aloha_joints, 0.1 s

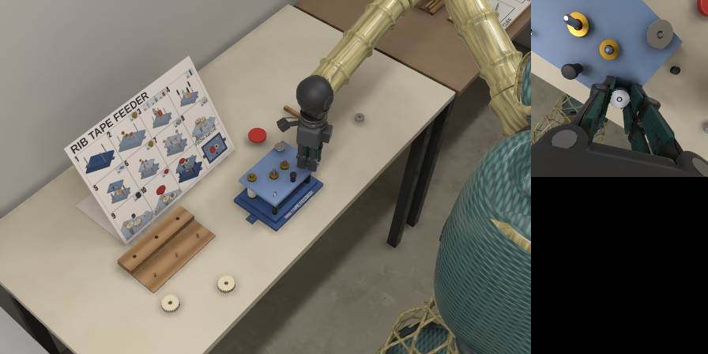R joints 117 41 65 125 -77 -74 -110, 582 -97 116, 0 0 -100, 13 -99 0, 24. Torso joints 571. Base. Camera 154 985 1486, 28 -56 -78, -89 -46 0
[2.049, 0.724, 1.134, 2.181, -1.336, -1.284, -1.924, 0.21, 0.571, 0.000, 0.000, 0.000]

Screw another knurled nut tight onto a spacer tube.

[2.083, 0.710, 1.096, 2.182, -1.320, -1.256, -1.476, 0.13, 0.571, 0.000, 0.000, 0.000]
